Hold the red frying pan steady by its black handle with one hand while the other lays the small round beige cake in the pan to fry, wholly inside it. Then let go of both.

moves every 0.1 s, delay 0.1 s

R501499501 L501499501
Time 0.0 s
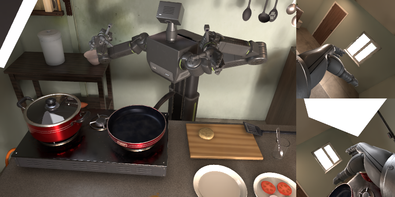C536 R441631550552506415419471449080t513490603i518589604m503590605r489590602l476588586e425692647 L551606455430505428428499570080t513510603i518411604m503411605r489410602l476412586e629632527

R501498501 L501497501
R501493501e500494500 L501493501e500493500
R500486502e500486501 L501486502e500486500
R500478502e500479501 L501478502e500478500
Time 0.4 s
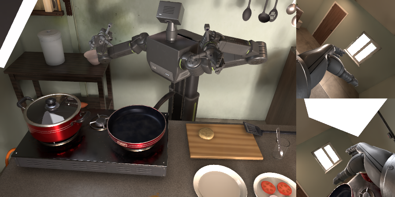C536 R441629549552506415419471449080t513490603i518589604m503590605r489590602l476588586e425690647 L551604455430505428428499570080t513510603i518411604m503411605r489410602l476412586e629630527

R501471502e499473499 L501471502e499474499
R501467501e498469497 L500466502e498471499
R501470501e499471498 L500469501e499472499
R500471501e499472499 L500471501e499473499
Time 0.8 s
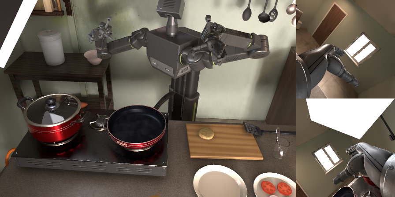C536 R442619550552506415419471449080t513490603i518589604m503590605r489590602l476588586e424681646 L551594455430506428428499570080t513510603i518411604m503411605r489410602l476412586e628621527

R500473501e500475500 L501474501e500474500
R501473502e500474500 L501473502e500474500
R501473502e500475500 L501473502e500474500
R501475502e501475501 L501474502e500475500
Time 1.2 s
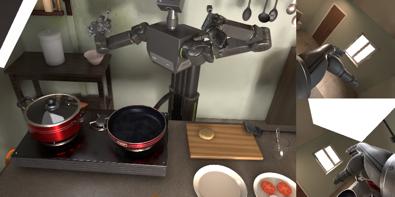C536 R441610550552506415419471449080t513490603i518589604m503590605r489590602l476588586e424672646 L551585455430505428428499570080t513510603i518411604m503411605r489410602l476412586e628612527

R500474501e500474500 L501474502e500474500
R500474501e500475500 L501474501e500474500
R501473501e500474500 L501474501e500474500
R501474502e500474500 L501474501e500474499
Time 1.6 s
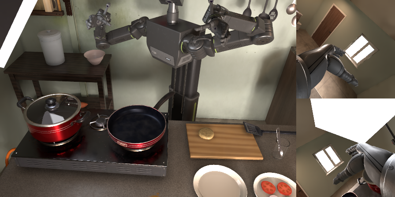C536 R441601550552506415419471449080t513490603i518589604m503590605r489590602l476588586e424663646 L551577455430505428428499570080t513510603i518411604m503411605r489410602l476412586e628603527

R501474502e501475501 L500474502e500474499
R501476502e502476502 L500476502e500474500
R501481501e502479503 L500481502e501477500
R501488501 L501488502e501485500
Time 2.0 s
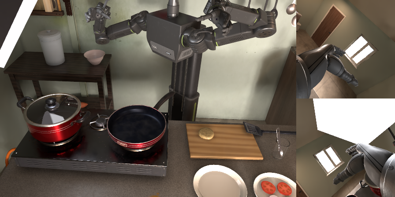C536 R441593550552506415419471449080t513490603i518589604m503590605r489590602l476588586e425655647 L550569455430505428428499570080t513510603i518411604m503411605r489410602l476412586e629595527

hold
hold
hold
hold
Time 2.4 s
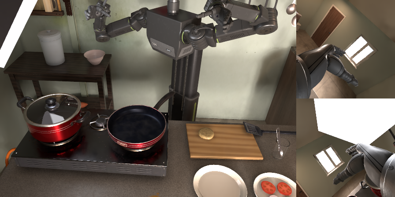C536 R441592549552506415419471449080t513490603i518589604m503590605r489590602l476588586e425653647 L551568455430505428428499570080t513510603i518411604m503411605r489410602l476412586e629593527

Lt500502499i500498499
Lt500507497i500491496m500495498r500498499l500499499
Lt498514492i500486492m500487493r500492496l499495497
Lt499516489i500482488m500485490r500484490l499489491
Lt499514490i500486489m500485489r500483488l498486488
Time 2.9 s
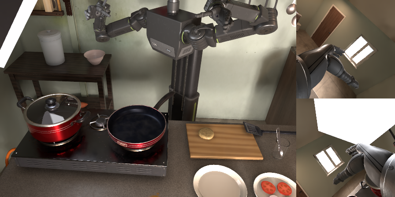C536 R442592550552506415419471449080t513490603i518589604m503590605r489590602l476588586e425653647 L551568455430505428428499570080t512520599i518402600m503403601r489405600l476411585e629593527

Lt501509492m500490491l498487487
Li500494494m500494495r500493494
Lt500502498i500498497
Rt500501500i500499500m500499500r500499500l500499500 Lt500499500i500503502m500501501r500501501l500499499
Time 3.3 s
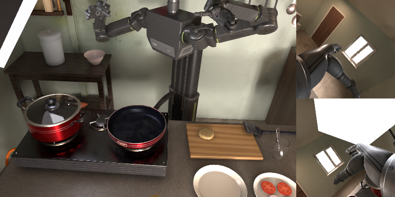C536 R441592549552506415419471449080t513490603i518589604m503590605r489590602l476588586e425653647 L551568455430505428428499570080t512531589i518390591m503390591r489390589l475398574e629593527

R504503501500499502500t500506501i500494501m500493500r500493500l500495503 L500506498500500498500t500494506i500511508m500507506r500508506l502507507
R510508500500497506500t500511501i500488501m500488500r500488500l500492504 L499517493501501495500t501489508i500513509m500512509r500512509l502510509
R518514499500495511500t500508501i500488501m500488500r500488500 L499532487502501490500t500489508i500513509m500512509r500512509l501506506
R525520497501493515500t500506500i500495500m500495500r500495500l501493503 L500546482503502486500t500492505i500506504r500505504l500505504e502506500
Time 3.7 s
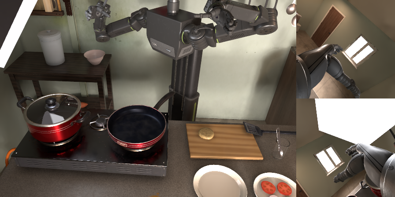C536 R443594549553508416421468448070t513497604i518580605m503581605r490581602l476582589e425654648 L550571453430508429429501570080t513524595i518401598m503398598r489398595l476405581e629594526

R531526495501491518500t500505500i500497500m500496500r500496500l500499501 L501558480504503483500t500495503i500504502m500505503r500505503e503505503
R536530494501490521500t500501500i500501500m500499500l500497501 L503567480505504481500t500496503m500503502e503504504
R538533492501489523500t500511501i500494500m500496500 L505572483506505480500t500498501i500504502m500503501e503502505
R539534491501488525500t500501500i500501500m500499500 L507575487507506479500t500507496i500499500m500501500
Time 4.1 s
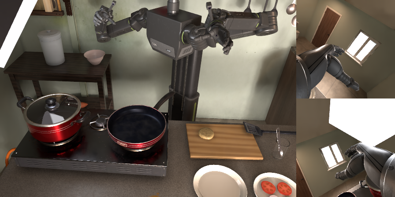C536 R454603547558521421435453440062t513502605i518576606m503576605r490576602l477576591e426656650 L550591446431525432432512573080t513517600i518406601m503405603r489404599l476408583e630596527

R538535489502488525500t500510500i500496500m500498500 L508576492507507479500t500501499i500499500
R538535488502488525500t500497499i500501500m500501500 L509576496507507479500t500498501i500499499
R538535486502488525500m500500499 L510576501507508480500e499499501
R539535486502488526500m500501500 L510576505508509480500
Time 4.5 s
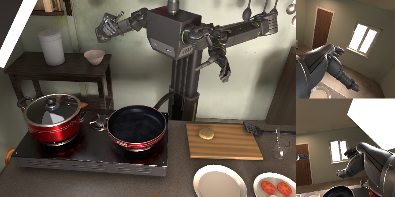C536 R466616543559540430460439432054t513508605i518574606m503575605r490575602l477573592e426656646 L553618443435546440442521579080t513518600i518406602m503406602r489405599l476408583e631597528

R540535486501487526500m500499500 L511575510508510480500
R541535486501488526500m500500501 L512574514508511480500t500499500
R543535487502488525500 L513573518508511480500
R545534488502488525500 L514572522508512481500
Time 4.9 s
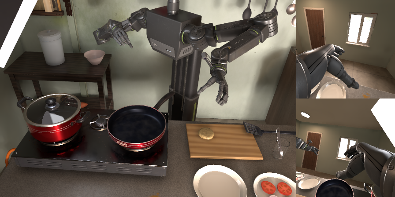C536 R480628538554558438489432427058t513504604i518574606m503575605r490575602l477574592e425656637 L556644446441565452458526587080t513515601i518406601m503406602r489405599l476408583e631598527

R547535490502488525500 L514571526508512481500e498502493
R549535493502488525500 L515570530509513482500e497502492
R550535496502488525500 L515568533509514482500
R550536499502488525500 L516566537509514483500
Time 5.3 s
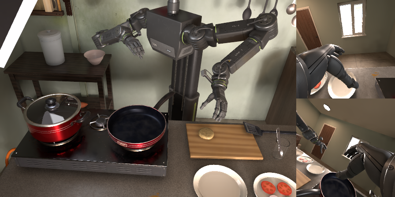C536 R495641534543573447519435426058t513504604i518574606m503575606r490575602l477574592e426657622 L562669455451580466477525594080t513515601i518406601m503406602r489405599l476408583e631600525

R550537502501488525500 L517564540508515483500
R548539505501488525500 L518562543508515484500
R546540507501488525500 L518559546508515485500
R542542508502488525500 L519557549508515486500
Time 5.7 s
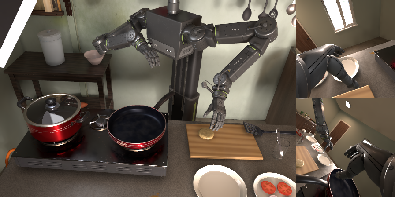C536 R511655534526584453546446430058t513504604i518574606m503575606r490575602l477574592e431658608 L568691468463591481497519598080t513515601i518406601m503406602r489405599l476408583e631604522

R536543507502488525500 L519554552507516487500e496512485
R530544505501488523500 L519551555507516488500e495514484
R522541502501490521500e512488470 L517545554507515489500
R515537500501491518500e509485474 L516538550506514491500
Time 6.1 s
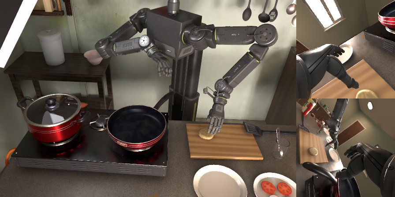C536 R523670536508590457568464437058t513504604i518574606m503575606r490575602l477574592e437658596 L574710485474596494517511598080t513515601i518406601m503406602r489405599l476408583e629608517

R508531498501493515500 L513529542505512493500
R504525498501494512500 L510522534503509495500
R502516499 L507514523502506497500
hold
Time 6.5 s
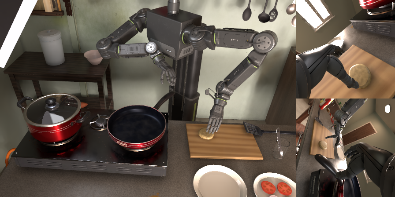C536 R525680535495591458579477442058t513504604i518574606m503575606r490575602l477574592e438654591 L579720499482598502531504595080t513515601i518406601m503406602r489405599l476408583e628613514

R500502501500499501500 L501501505501501499500
hold
L500499502
hold
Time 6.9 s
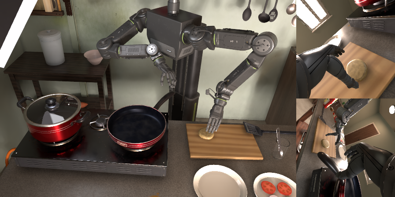C536 R525682534494591458580479443058t513504604i518574606m503575606r490575602l477574592e438654591 L580721501483599503532503595080t513515601i518406601m503406602r489405599l476408583e628613513

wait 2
R500499503 L500499502
hold
R500499503
hold
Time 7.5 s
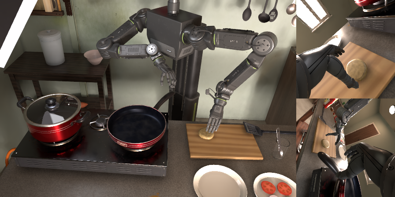C536 R525681535494591458580479443058t513504604i518574606m503575606r490575602l477574592e438654591 L580721501483599503532503595080t513515601i518406601m503406602r489405599l476408583e628613513

hold
R499508497 L498508502
R498518493 L497516503e489516480
R497525490 L495524503e482525471
R497526489 L495526503e478528469
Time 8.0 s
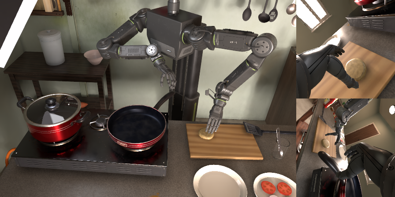C536 R525685533494591458580479443058t513504604i518574606m503575606r490575602l477574592e439656592 L579724501483598503532503595080t513515601i518406601m503406602r489405599l476408583e625617508

R497524490 L494526503e478528472
R498521492 L495523503e480526477
R499516494 L496520503
R500512496 L497517503
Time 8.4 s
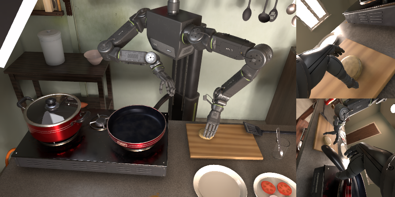C536 R524693529494591458580479443058t513504604i518574606m503575606r490575602l477574592e440659593 L577733502483598503532503595080t513515601i518406601m503406602r489405599l476408583e618626500

L498513502
R500503500 L498510502
hold
hold
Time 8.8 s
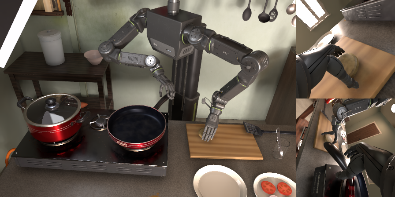C536 R524695528494591458580479443058t513504604i518574606m503575606r490575602l477574592e440660593 L576738502483598503532503595080t513515601i518406601m503406602r489405599l476408583e615630497

hold
Rt500504501i500499500m500497500r500497500l500499500 Lt500498502i500501501m500502502r500503502l500504503
Rt500510501i500493500m500492500r500492500l500494500 Lt500492503i500506503m500507503r500509503l500508505
Rt500513500i500489499m500488499r500488500l499491500 L500498501t500488504i500510504m500511503r500512502l501511506
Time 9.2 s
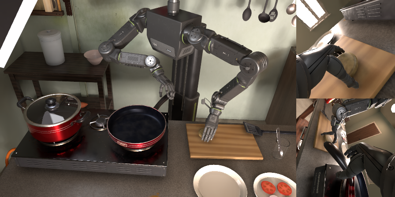C536 R524695528494591458580479443052t513507605i518573606m503572606r490572602l478571593e440660593 L576738502483598503532503595080t512514602i518408602m503406603r489408601l476411585e615630497

Ri500489500m500488500r500488500l499493499 Lt500487502i500511503m500513502r500512501
Rt500509500i500489500m500487500r500488500l499493499 Lt500492501i500508501m500512501r500512500
Rt500510500i500489500m500492500l500491499 Li500509501m500511501r500506500l500502501
Rt500504499i500498499m500499499l500494500 Li500506500m500512501r500506500l500506502
